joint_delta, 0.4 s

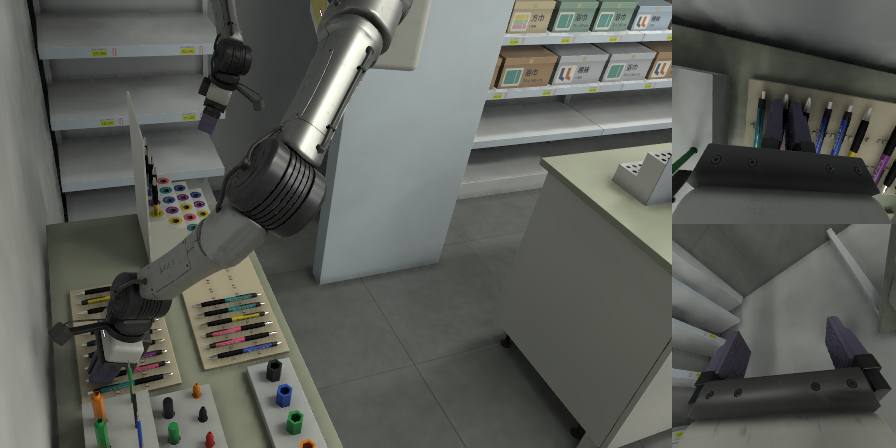R joints 64 48 -125 128 19 -71 114, 303 -220 143, 31 -4 -95, 13 99 0, 94. L joints 43 58 -97 76 31 -27 -102, 453 488 27, 41 12 -90, 27 -96 0, 8. Torso joints 566. Base. Camera 249 1186 871, -17 -79 -59, -98 12 12

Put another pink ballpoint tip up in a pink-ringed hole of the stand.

L506529510556482474512492 B500500500
